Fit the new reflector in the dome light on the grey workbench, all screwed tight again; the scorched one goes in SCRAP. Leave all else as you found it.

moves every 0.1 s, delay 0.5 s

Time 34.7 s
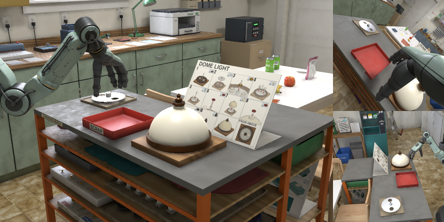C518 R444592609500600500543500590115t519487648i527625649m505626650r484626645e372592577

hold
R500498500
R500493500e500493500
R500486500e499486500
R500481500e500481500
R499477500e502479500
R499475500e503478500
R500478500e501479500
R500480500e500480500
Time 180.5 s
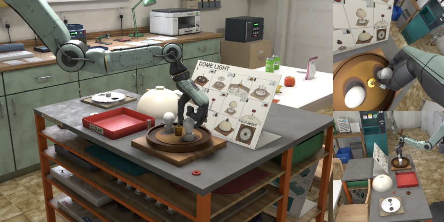C518 R521619589474597505595526481022t520528648i520584650m508552586r487549577e420557587

R498500502500468500500
R498500502501468500500m500501497r500501497
R498500501501468501500
R498500501500468501500
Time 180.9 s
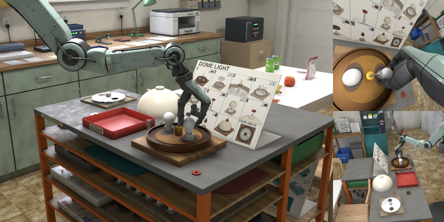C518 R521619590475597492592526529021t520528649i520584650m508552581r487549573e423555585

R498500501500468500500m500501499r500501498
R497500501500468500500
R497500500500468501500
R498500500500468501500
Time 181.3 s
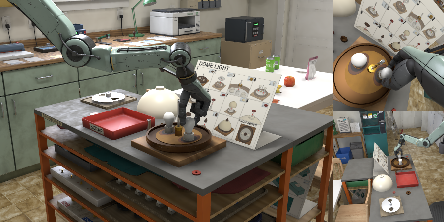C518 R521619590482597481567526569021t519528649i520584650m508553577r487550570e429550582

R498500500501470500500t501509498i501490498
R498500500501481500500t500503499i500497499
R499500500500492500500t500499500i500501500
hold
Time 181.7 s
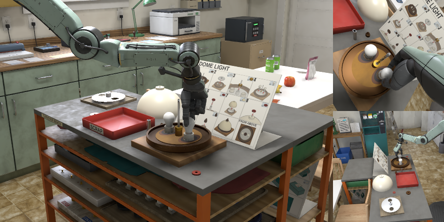C518 R520619590494596474525527593022t519528649i520584650m508554576r487551567e438542582

Rt500499500i500501500
Rt500499500i500501500
Rt500497500i500503500
Rt500494500i500506500m500499504r500499504
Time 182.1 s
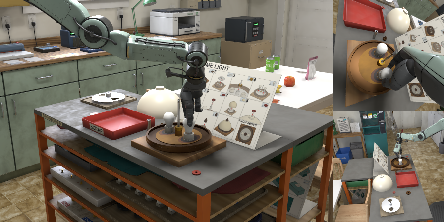C518 R520619590503597474490526596024t519527648i520585650m508554576r487551567e443536582

Rt500493500i500507500m500500507r500497507
Ri500504500m500500507r500498509
Rm500500507r500499507
R500500500500503500500m500499506r500500505
R501500500500514500500m500499506r500500503
R502500500500526500500i500501500r500500502
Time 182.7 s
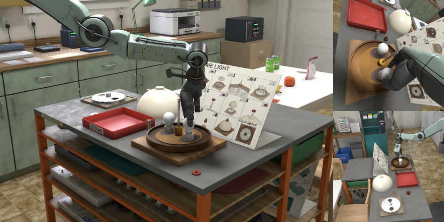C518 R520619590503597474490526596032t519521649i519592650m508553579r487550571e443536582

R502500500500532500500t501499500i500502500
R502500499500533500500
R502500499500532500500
R502500499500532500500t500499500
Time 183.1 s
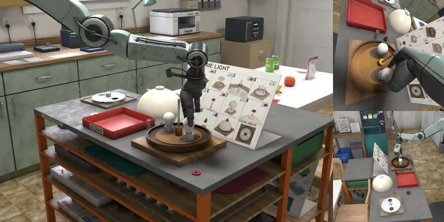C518 R520619590502597474495526596035t519519649i519593650m508553587r487549578e441538582

R501500499500532500500
R501500499499532499500
R501500499499532499500
R501500499500532500500
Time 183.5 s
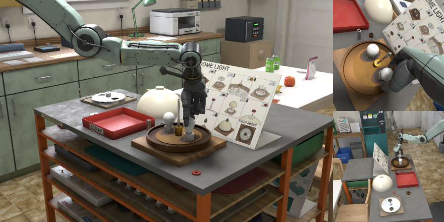C518 R520618590489597476540526588037t520518649i519595650m508552589r487549579e433546582

R501500498500532500500
R500501498500532500500t500502500i500498500
R500501498499532500500t500504500i500496500m500500499
R500500498499532500500t500501500i500499500m500500501
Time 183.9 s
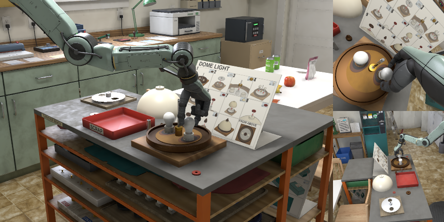C518 R521618590478596486581526552037t520517649i519595650m508552589r487549579e426553584

R500499499499532499500t500504500i500496500m500500501
R500500499499530500500t500506500i500494500m500500501
R500501500500518500500t500510500i501490500
R500500500500506500500t500506500i500497500
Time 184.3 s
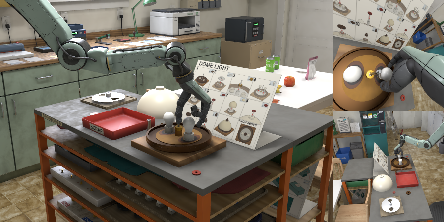C518 R521619590473596499596527506035t520519649i519593650m508552589r487549579e421556586

Ri500495499m500500499
R500500500500497500500t501506499i501491498m500500496r500500497
R500500501500486500500t501511497i502487497
R500500502500474500500m500500496r500500496
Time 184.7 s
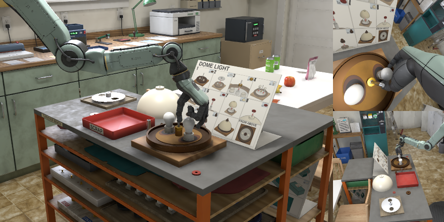C518 R521619590476597509591526467026t520525649i520587650m508552590r487549579e420557588

R500499502500468500500t500512498i501487498m500500496r500500497
R500499502500467500500m500500496r500500497
R500499502500468500500t500511498m500500496r500500497
R499499502501468500500m500500496r500501497
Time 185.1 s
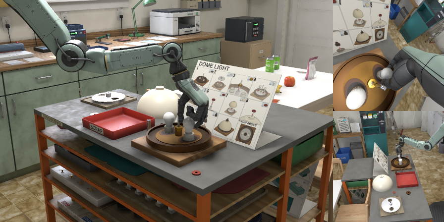C518 R521619590475597508592526471022t520527649i520585650m508552588r487549578e420557588

R499500502501468500500
R499500501500468500500m500500496r500501497
R498499501500468501500
R498500501500468501500t500512498i502488497m500501497r500501497
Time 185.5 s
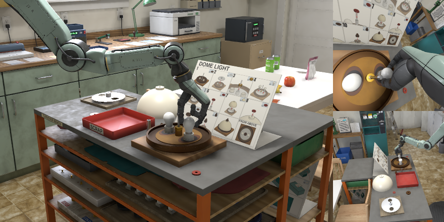C518 R521619590474597495595526517022t520528649i520584650m508553583r487549574e422556585

R498500501501468500500
R498499500501468500500
R498499500500469501500m500501499r500501499
R498500500500469501500
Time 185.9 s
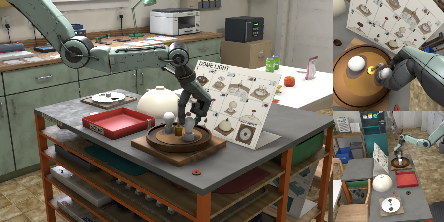C518 R521618590481596482571526565022t520527648i520584650m508553578r487550570e428551583

R498500500500468500500
R498499500500470500500t500509498i501491498
R498499500500481501500t500503500i500497500
R500500500500492501500t500499500i500501500
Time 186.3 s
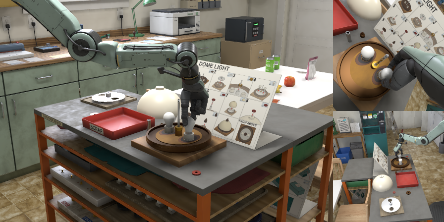C518 R520618590490597476537526589022t520528649i520584650m508554576r487551568e435544582

hold
R500500500500502500500
R500500500500514500500t499499500i500501500
R501500500500527500500t500499500
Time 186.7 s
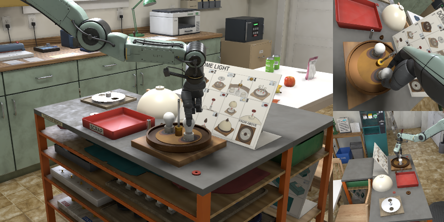C518 R520618590502597474492526596023t520527649i520584650m508554576r487552568e443536582

R502500499500532500500t500494500i500505500m500499502r500499501
R502500499500533499500t500492500i500508500m500499506r500498506
R502500499500533499500m500499507
R501500499500532500500m500500507r500499507
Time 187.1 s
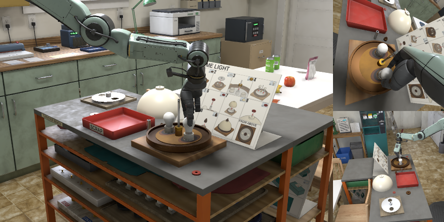C518 R520618590500596474499526596025t520526649i520586650m508554575r487552568e442537582

R502500499500532500500t500498500i500502500m500500507r500499506
R502501499499532499500m500500506r500499506
R501500499499532499500m500499505
R500500499500532500500
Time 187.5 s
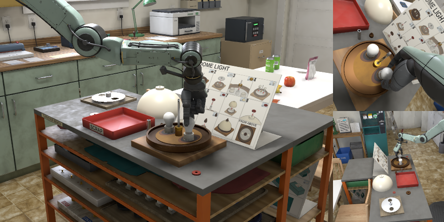C518 R520618590487597477546526585035t519519649i520593650m508553581r487550572e433547582

R500500498500532500500
R500500498500532500500t500502500i500498500
R501500498499532500500t500504500i500496500
R501500499499532500500t500501500i500499500
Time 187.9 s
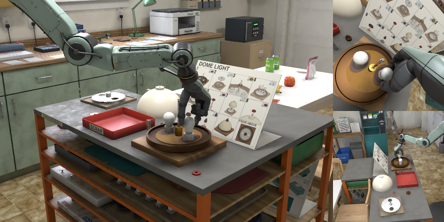C518 R521618590478597486581526552038t520517649i520595650m508553588r487548579e425553584

R500500499499532500500t500504500i500497500
R499500498499530500500t500506500i500494500
R499500499500518500500t500510500i500491500
Rt500507500
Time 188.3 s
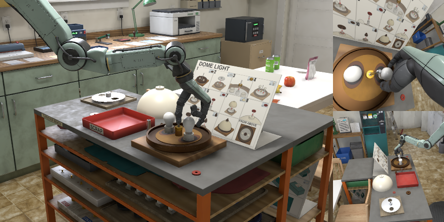C518 R521618589474596499596526506035t520519649i520593650m508552589r487548580e421556586

Rt500504499i500496499m500500499r500500499
R500500500499498500500t500507498i501492498m500500497r500500497
R500500501500486500500t501511497i502488497m500500496r500500496
R500500502500473500500m500500496
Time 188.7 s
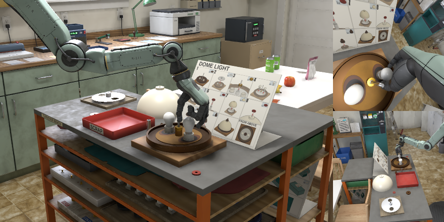C518 R521618589475597508591526468029t520523649i520589650m508552589r487548580e420557588

R500499502500468500500t501511498i502488498m500500496r500500497
R500499503501468500500m500500496r500500497
R500500503501468500500i501488498m500500496r500500497
R499499502500468500500m500500496r500501497
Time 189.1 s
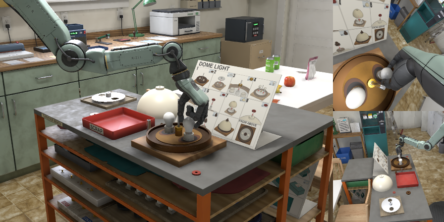C518 R521618589475596506593526475021t520528648i520585649m508552587r487549577e420557588

R499499502500468500500m500500496r500501497
R499500502501468500500
R498500502501468500500m500501497r500501497
R498500502500468500500
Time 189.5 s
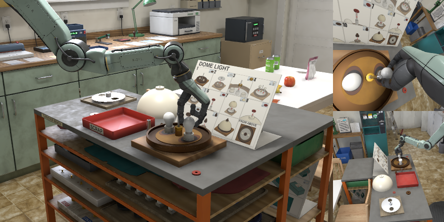C518 R521618590474596495595526517021t520528648i520584650m508552582r487549574e422556585

R498500502500468501500
R498500501500468501500t500511498m500501499r500501498
R497500501500468501500
R497500501501469500500
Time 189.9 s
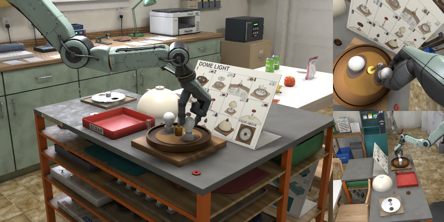C518 R521618590480597483575526561021t520528648i520584650m508552578r487550571e427551583

R497500500501468500500
R497499500500470501500t501508499i501492499
R498500500500481501500t500503500i500497500
R499500500500493500500t501500500i500500499
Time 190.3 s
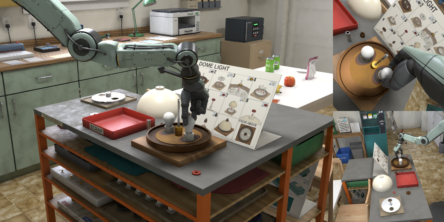C518 R520618590492596475531527591022t519528648i520584650m508554576r487551567e435544582

Rt500499500i500501500
Ri500501500
Rt500499500i500501500
Rt500497500i500503500
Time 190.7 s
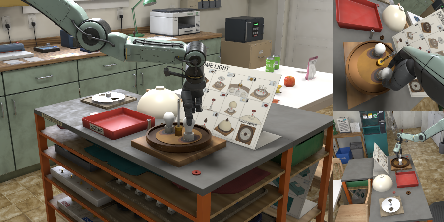C518 R520618591502597474491526596023t519527648i520584650m508554576r487551567e443536582

Rt500493500i500507500m500499504r500499504
Rt501494500m500499507r500497507
Rm500500507r500497508
R500499500500502500500m500500507r500499507
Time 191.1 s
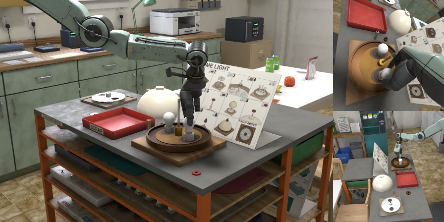C518 R520618590503597474490526596025t519526648i520586650m508554576r487551567e443536582

R502500500500514500500m500500506r500500506
R503500500500526500500t500499500i500501500m500499506
R502500500500531500500t500498500i500502500
R501500499500532500500
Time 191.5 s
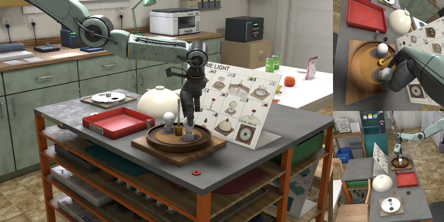C518 R520618590503597474491526596034t519520648i519593650m508553582r487548573e443536582

R501500499500532500500
R502500499500533499500
R502501499499532499500
R501501499499532500500
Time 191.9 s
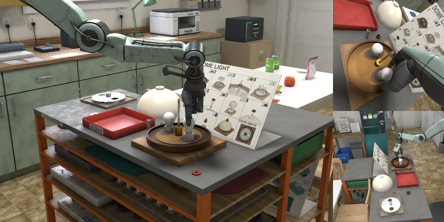C518 R520618590493597475523526594035t519519648i519594650m508552589r487548579e437542582

R501500499500532500500
R501500499500532500500
R501500498500532500500
R500500498499532499500t500501500i500499500
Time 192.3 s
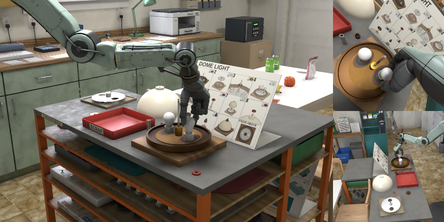C518 R521618590481596482570526567037t519518648i519595650m508552589r487548579e429550583

R500500498499532499500t500504500i500497500
R500500499500532500500t500502500i500499500
R500500499500532500500t500504500i500496500
R499501498499530500500t500506500i500494500
